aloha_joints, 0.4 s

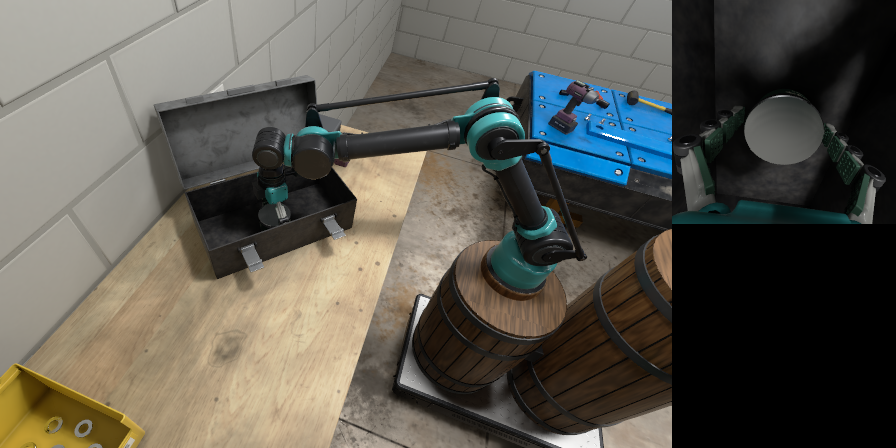R joints -18 40 105 0 90 -30, 942 204 23, 0 0 -100, -75 66 0, 106. Camera 608 806 824, 16 -63 -76, -94 -34 8
[-0.323, 0.705, 1.825, -0.002, 1.569, -0.532, 0.92]

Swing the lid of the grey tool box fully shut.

[-0.323, 0.681, 1.734, -0.002, 1.569, -0.533, 0.92]
